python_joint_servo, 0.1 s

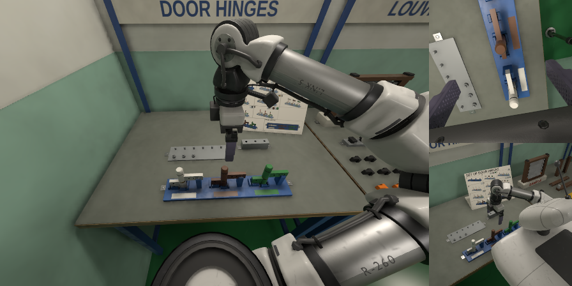R joints 81 113 -54 123 -51 104 -35, 542 -51 249, 1 0 -100, -100 0 -1, 110. Torso joints 574. Base. Camera 252 -4 520, 72 -3 -69, -4 -100 0
arm.servo_j([1.409, 1.964, -0.938, 2.149, -0.890, 1.816, -0.609])
arm.gripper.move(0.110)
torso.move(0.574)
base.move(0.000, 0.000, 0.000)

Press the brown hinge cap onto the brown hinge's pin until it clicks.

finish()
